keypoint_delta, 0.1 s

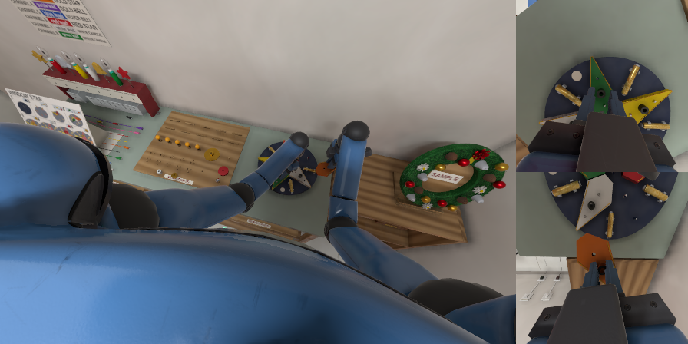R 319 687 389, 1 100 4, 4 -4 100, 16. L 110 783 387, -22 97 -14, -54 0 84, 27. Base. Camera 851, 0 89 45, 100 0 0

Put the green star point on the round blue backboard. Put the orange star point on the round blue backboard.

R498500504499500516498501485 L499472499496500511508501493 B500500500
